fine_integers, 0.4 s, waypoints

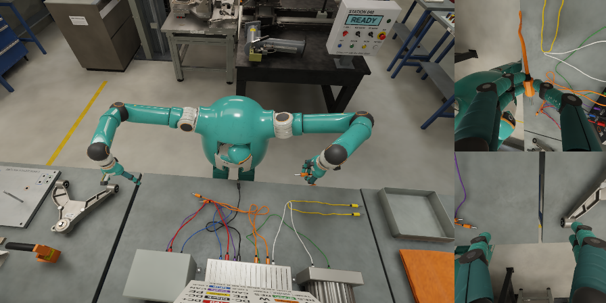R 346 -501 1076, -1 -1 -100, 1 -100 1, 126, tips 0 -75 146, 12 74 147, -12 74 147. L 276 330 1136, -23 -11 -97, 97 -3 -23, 9, tips 0 12 145, 12 -15 146, -12 -15 147. Base. Camera 799 26 1972, -59 -5 -80, -8 100 0
34552,-50056,107644,31354,156,-140,12610,0,-7495,14556,1151,7372,14670,-1152,7372,14670,27623,33029,113609,-21681,-21286,3721,945,0,1175,14497,1152,-1492,14648,-1151,-1467,14710,0,0,0

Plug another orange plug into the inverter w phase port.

34551,-50059,107644,31354,156,-139,12610,0,-7487,14559,1152,7360,14675,-1151,7360,14675,27629,33024,113627,-21680,-21277,3711,0,0,-419,13708,1151,-273,14216,-1152,38,14111,-2,8,1
